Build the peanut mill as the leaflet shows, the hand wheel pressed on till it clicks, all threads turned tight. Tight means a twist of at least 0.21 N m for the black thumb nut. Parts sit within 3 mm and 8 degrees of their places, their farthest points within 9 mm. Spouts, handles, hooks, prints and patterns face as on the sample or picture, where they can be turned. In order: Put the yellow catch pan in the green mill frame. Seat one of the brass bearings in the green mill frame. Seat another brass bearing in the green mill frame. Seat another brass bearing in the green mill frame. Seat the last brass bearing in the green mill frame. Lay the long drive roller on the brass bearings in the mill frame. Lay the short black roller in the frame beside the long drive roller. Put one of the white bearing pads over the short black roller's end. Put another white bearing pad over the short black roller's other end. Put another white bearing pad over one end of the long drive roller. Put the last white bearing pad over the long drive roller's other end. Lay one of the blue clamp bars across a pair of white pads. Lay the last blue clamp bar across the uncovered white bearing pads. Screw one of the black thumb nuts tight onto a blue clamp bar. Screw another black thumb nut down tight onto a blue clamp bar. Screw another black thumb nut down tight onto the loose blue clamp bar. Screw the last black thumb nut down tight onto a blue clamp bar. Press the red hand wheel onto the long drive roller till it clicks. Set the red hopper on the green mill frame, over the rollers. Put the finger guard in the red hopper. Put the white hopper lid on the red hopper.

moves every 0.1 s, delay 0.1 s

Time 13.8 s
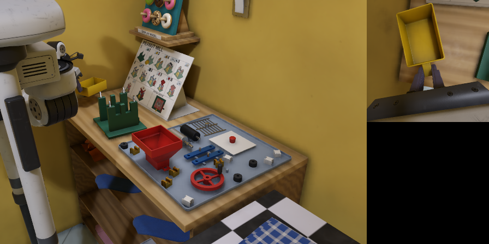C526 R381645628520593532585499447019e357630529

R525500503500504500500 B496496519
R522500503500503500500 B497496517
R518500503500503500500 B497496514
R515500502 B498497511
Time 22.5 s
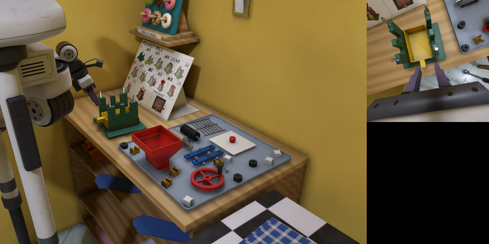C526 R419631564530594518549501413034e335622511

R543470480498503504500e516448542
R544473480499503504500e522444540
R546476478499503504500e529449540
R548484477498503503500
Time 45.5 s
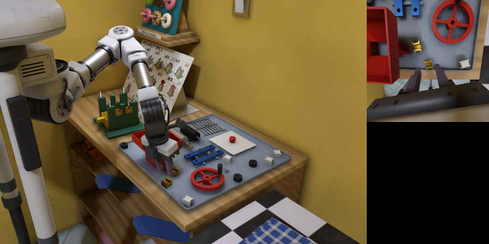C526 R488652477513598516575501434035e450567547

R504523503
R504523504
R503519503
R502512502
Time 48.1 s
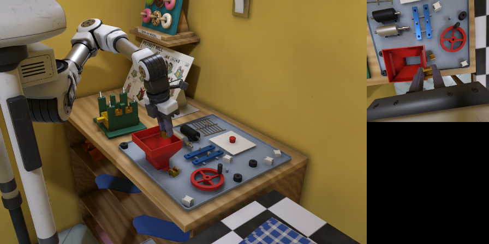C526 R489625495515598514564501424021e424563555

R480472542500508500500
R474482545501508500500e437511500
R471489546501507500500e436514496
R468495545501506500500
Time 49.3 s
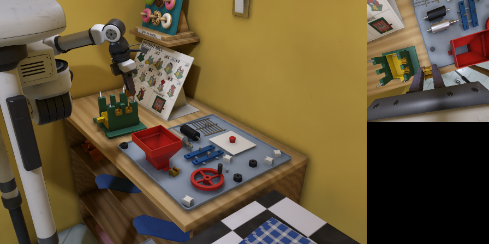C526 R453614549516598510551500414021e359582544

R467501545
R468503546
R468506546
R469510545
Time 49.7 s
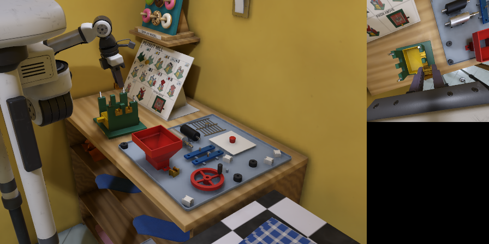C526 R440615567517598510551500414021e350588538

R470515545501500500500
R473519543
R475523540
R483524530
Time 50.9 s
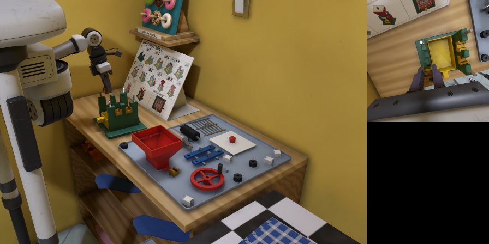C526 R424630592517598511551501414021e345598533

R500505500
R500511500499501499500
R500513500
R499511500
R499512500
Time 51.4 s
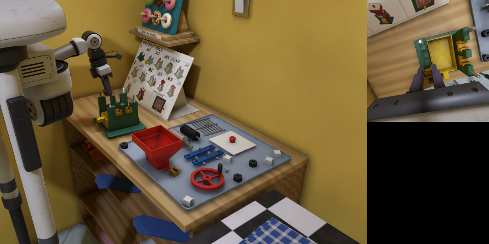C526 R424633592518598509550499414021e345600533

R500515500
R501518500
R500517500
R500514500e500512497
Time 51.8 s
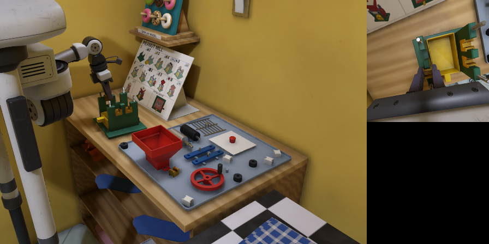C526 R424639592518598509550499414021e345603532

R500510500
R500506500
hold
hold
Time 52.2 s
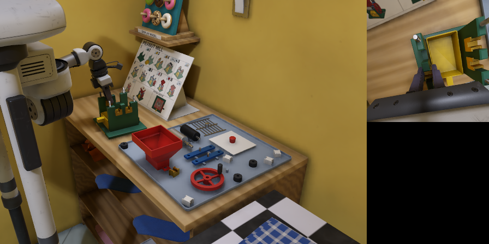C526 R424644592518598510550499414021e345606531

R500500500500500500511
hold
hold
hold
R500498500
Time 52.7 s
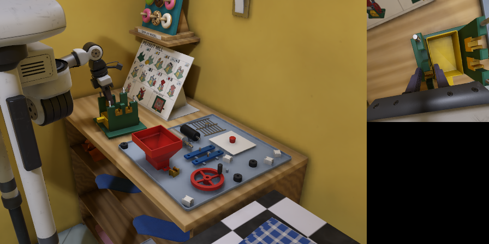C526 R424644592518598510550499414032e345606531

R498489499
R496480497
R495473496
R497470494
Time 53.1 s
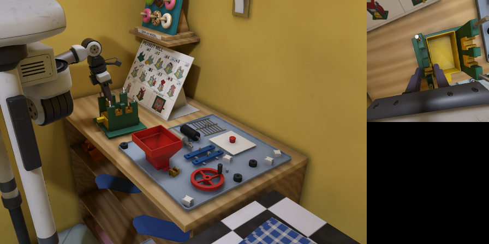C526 R423639591518598510550499414032e344604531

R506469484
R517470472500500500496
R527476463
R533482459
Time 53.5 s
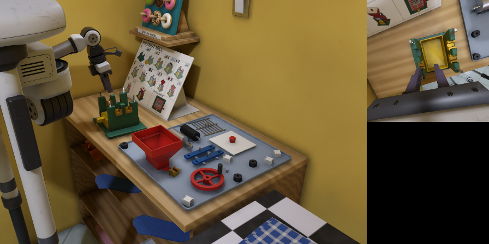C526 R426626583518598510550500414032e344598531

R535488456
R536489456
R536491455
R536493455e521490519
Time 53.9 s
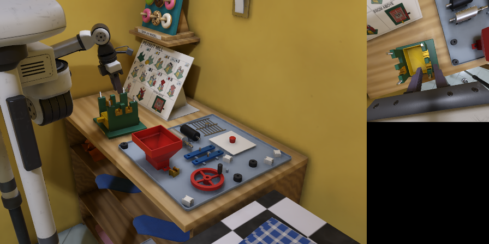C526 R441621566517598511551500414028e347593536

R535495455e525491520
R536496455
R536498455
R535500454
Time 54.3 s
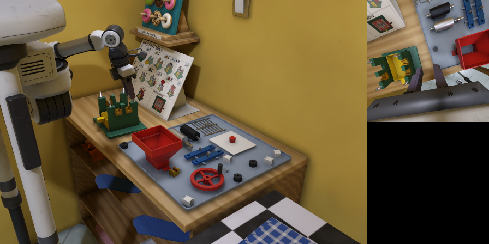C526 R455619547517598511551501414028e357588544

R535500454
R535500454
R535500454500499501500
R534500455500498502500
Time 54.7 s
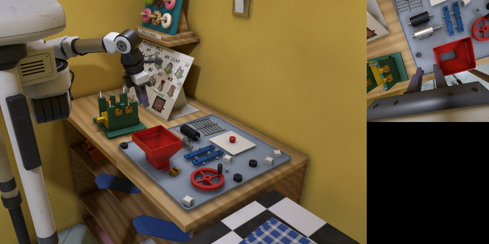C526 R469619529517598511551501414028e374580553

R534500455500496504500
R534500455500494506500
R533501455501493508500
R532504455502492509500
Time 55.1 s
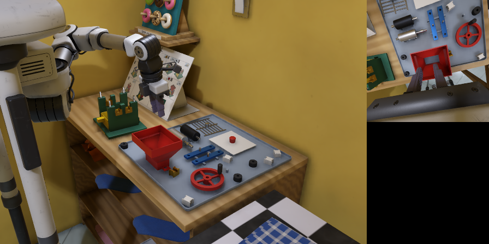C526 R483619510509599513556506417028e402568557

R530513457503491509500e581483483
R528523461503490510500
R521536470503490510500
R514545479503490510500
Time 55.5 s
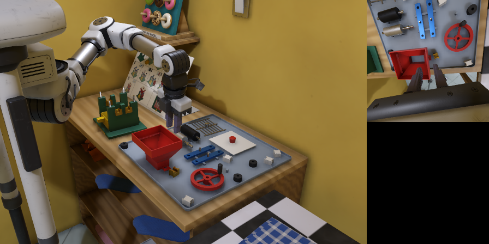C526 R495626493493598517565518426028e435560551

R506551489503492509500
R501549495503493507500
R499538499502495505500
R499525500501497503500
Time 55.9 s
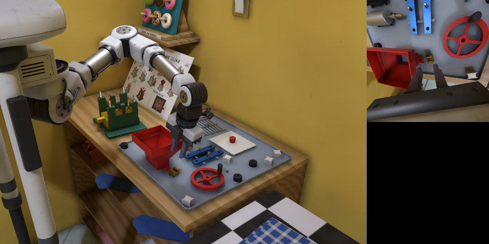C526 R497645489479596521570529435028e453566545

R500512501
hold
R500500500500500500500
hold
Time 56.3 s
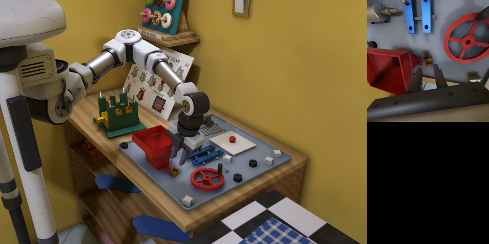C526 R497650489477595521570531436028e456570544

hold
R498508501
R496517503
R494523505
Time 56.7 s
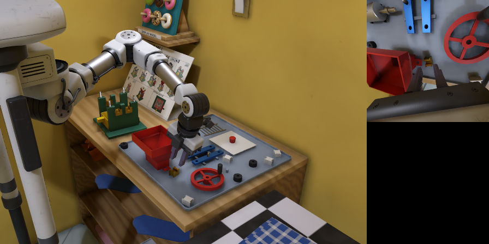C526 R497652489477595521570531436028e456570544

R494523505e498515505
R495518504
R497512502
R499506501
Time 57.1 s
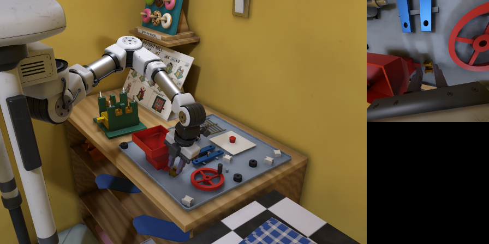C526 R495660491476595521570531436028e456576546

hold
hold
R500500500500500500472
hold
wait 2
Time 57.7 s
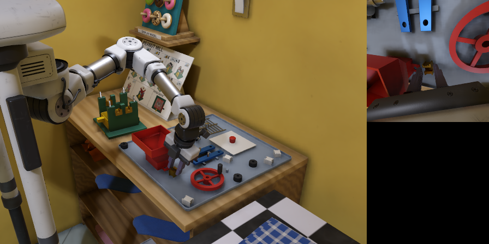C526 R494661491477595521570531436028e456576546

hold
hold
hold
hold
R502490498
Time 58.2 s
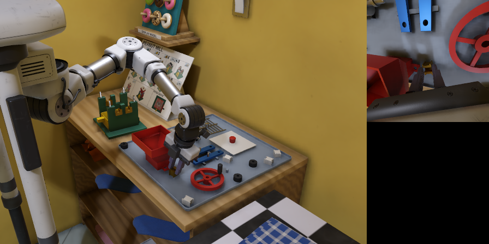C526 R495661491477595521570531436021e456576546

R505479496
R507471494
R507467494
R505458496
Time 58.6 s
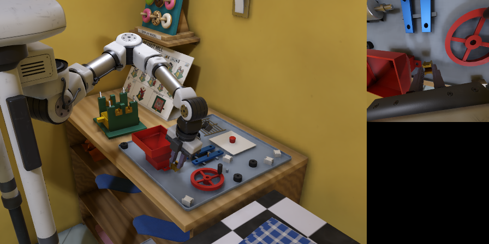C526 R496653490477595521570531436021e456573545

R503450499500501500500
R496446506500503500500
R489449515500504500500e472477506
R481460529500504500500
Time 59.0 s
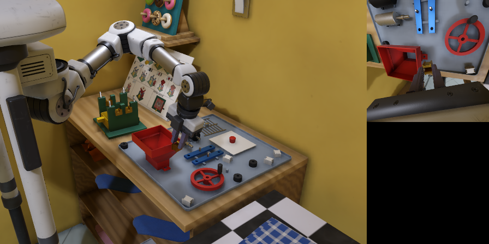C526 R496632491478595521569531434021e452562544

R475473541499504500500
R471486548499504500500
R469494550500504500500
R469499550500504500500
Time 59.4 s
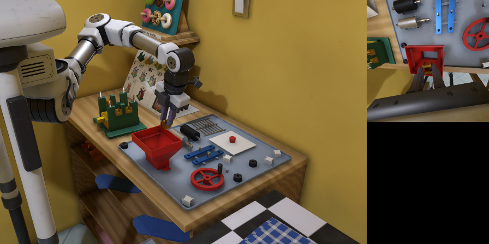C526 R486622507480596521565529430021e432558551

R469500550500503500500e441510510
R469500550500503500500e442512506
R469500550500503500500e443511501
R469500550500504500500e445511497
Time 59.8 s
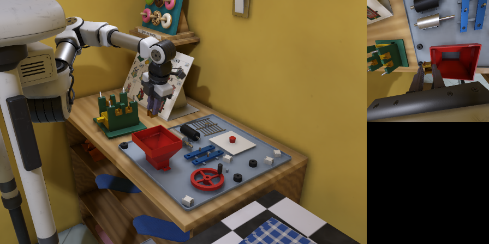C526 R473622528481596522562529427021e407561555

R469499550500504500500
R469500550500503500500e451498487
R470500550500503500500e455491483
R470499550501504500500e460494483
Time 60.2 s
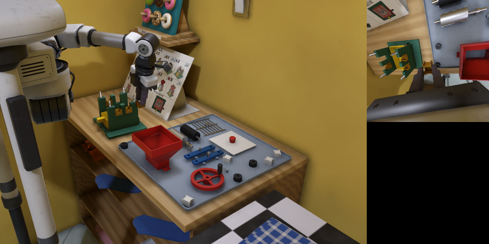C526 R461623548482596521558528424021e385564553

R469499550501504500500e464504486
R469500550500503500500
R469500550500503500500
R470500550500504500500
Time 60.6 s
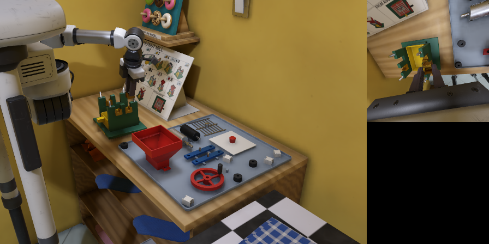C526 R448622569483596522555527421021e370565547

R470500550500504500500
R470500549500503499500
R471501547500503499500
R478507535501503500500
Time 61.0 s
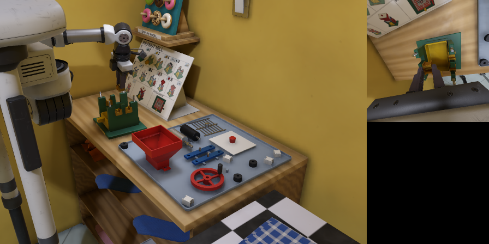C526 R436623589485596522551526418021e362568543

R488512521
R495511508
R499507503
hold
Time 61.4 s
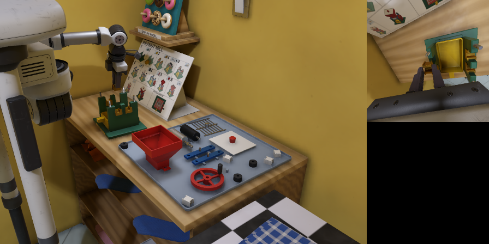C526 R431627597486596523549527417021e359571542

R501502499
hold
hold
hold
R500506500496500498500
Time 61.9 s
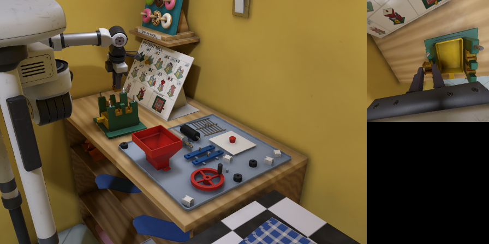C526 R431627597486596523549527417021e359571543

R500511500494500497500
R500513500495499497500
R500511500
R500513500500500500500
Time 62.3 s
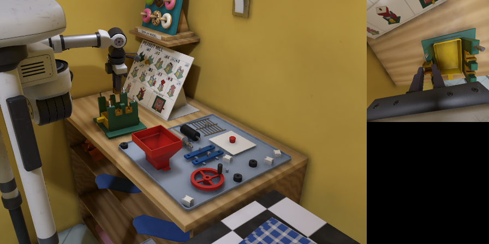C526 R431631597489598517550521416021e359574543

R500515500
R500518500
R500518500
R500514500
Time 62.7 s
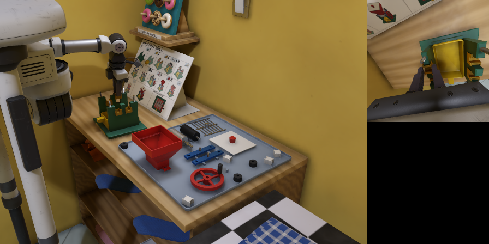C526 R431637597489598517550521416021e359577544

R500510500
hold
hold
hold
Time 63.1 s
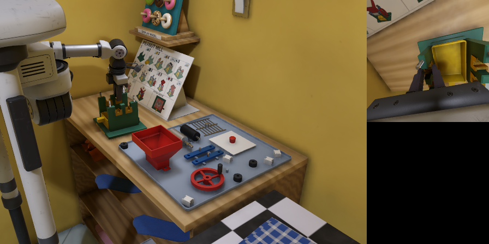C526 R431642597489598517550521416021e359579544

R500501500500500500511
hold
hold
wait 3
R501494499
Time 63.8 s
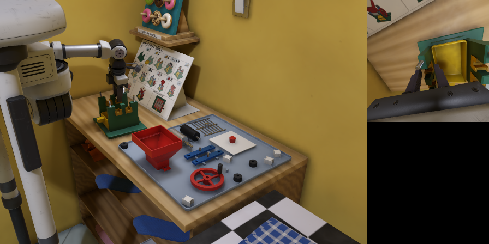C526 R431642597489598517550521416032e359579544

R502484497
R503474495e501490499
R503469494
R509468491499500500540
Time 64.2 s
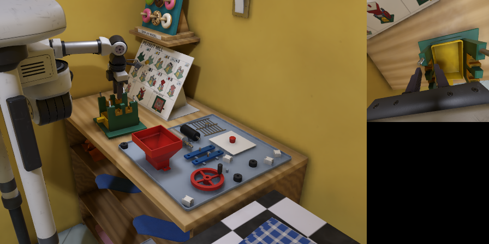C526 R432636596489598517550521416032e359577544

R520468485498499499540
R532475477497499498540
R542489470497499498540
R547502466497499498540
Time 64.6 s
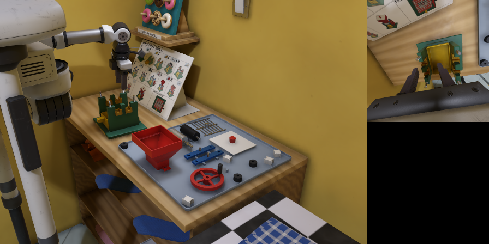C526 R439624590490598515551518416054e363571545

R548511466496498498529
R547517466496498497500
R546520467496498497500
R545522466496499497500
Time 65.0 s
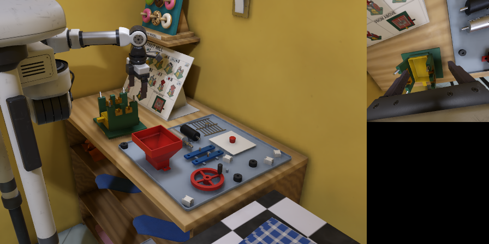C526 R458627576492599510554513417098e375572551

R545524467496499498500e537517515
R545524467496498497500
R545524468496498497500
R544523469497499497500
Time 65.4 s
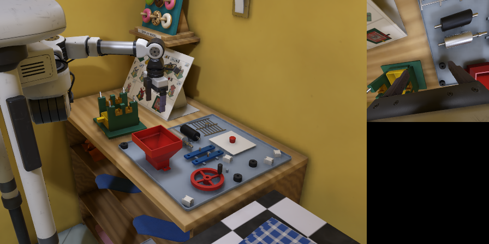C526 R477636562495600505556507417098e389577557

R542522469497499497500
R535519474497499498500
R525513482
R514507490499499499500
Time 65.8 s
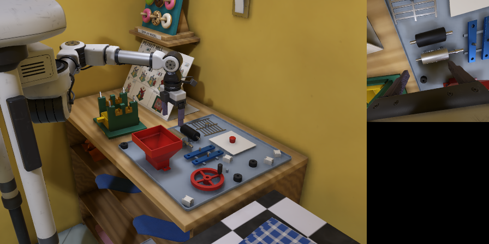C526 R493645550498600501557501418098e405583560

R506503496
hold
hold
hold
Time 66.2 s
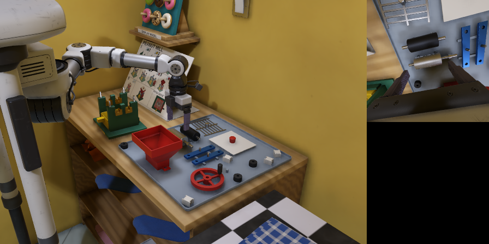C526 R497647547499600500558500419098e409584560

hold
R500508500
R500518500
R500524500
R500524500
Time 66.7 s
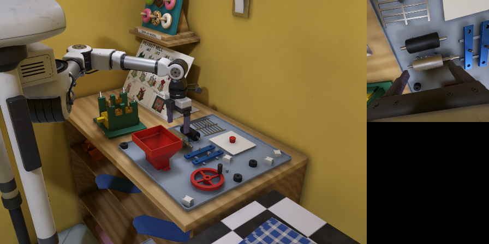C526 R497652547499600500558500419098e409586560

R500519500
R499514500
hold
R500502500
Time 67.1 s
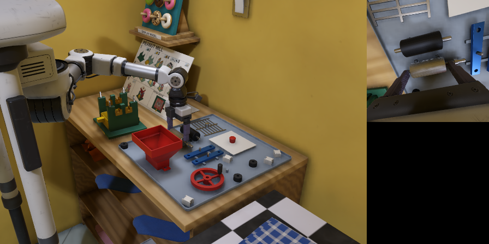C526 R497659547499600500558500419098e409590560

hold
R500500500500501500460
R500500500500501500460
R500500500500500500460
hold
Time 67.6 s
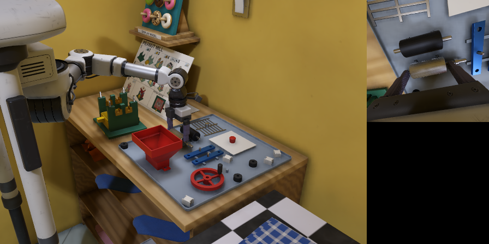C526 R497659547499600500557500418090e409590560

R500500500500500500460
R500500500500500500490
R500500500500500500490
R500500500500500500490
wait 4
R500491500
R498482501
R492469504
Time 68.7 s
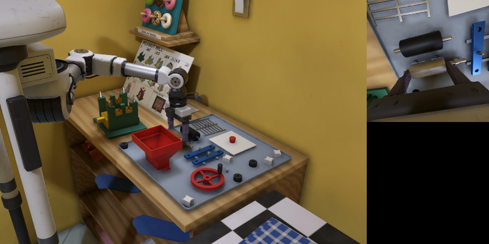C526 R497659547499600500558500418085e409589560

R484461507
R476457512500501500500e473482497
R469458515
R465460516500502500500
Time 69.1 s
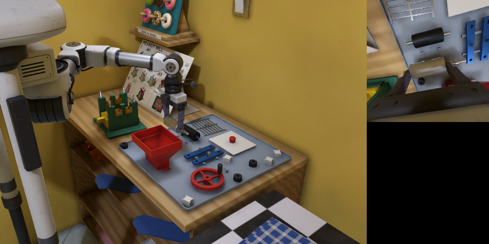C526 R491644550499600500557500418085e402583560

R464460517
R463462517
R462465518500501500500
R459470520500502500500
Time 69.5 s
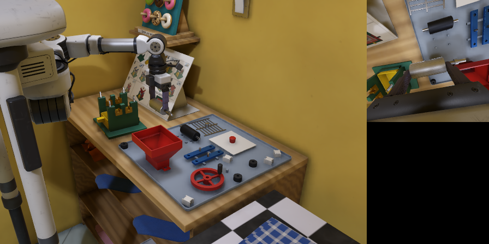C526 R477628557500600500555500417085e387576556

R455476521
R453485522500502501500
R451493523
R451502524500502500500
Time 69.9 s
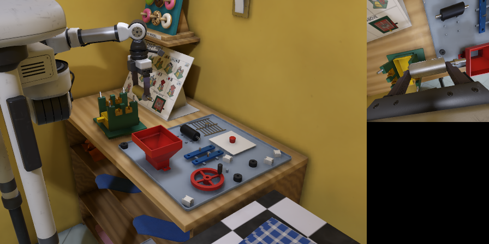C526 R459619565500600500553500415085e371573550

R451509523
R453514522500501500500e469517482
R456516521500501500500
R467517516500501500500
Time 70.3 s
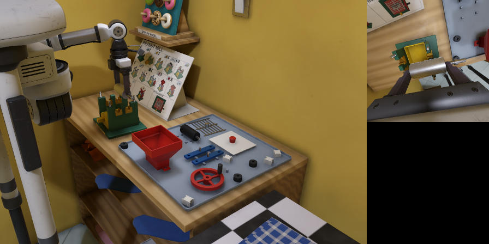C526 R439622575500600499551500414085e357577542

R479516510
R491511504
R497506501
hold
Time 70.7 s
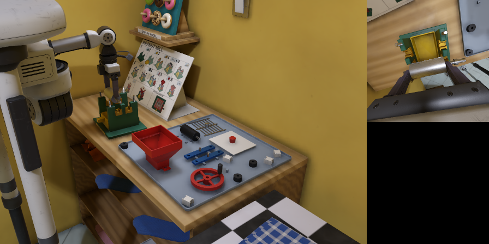C526 R429629580500600499551499414085e351582538

R500500500
R500500500
hold
hold
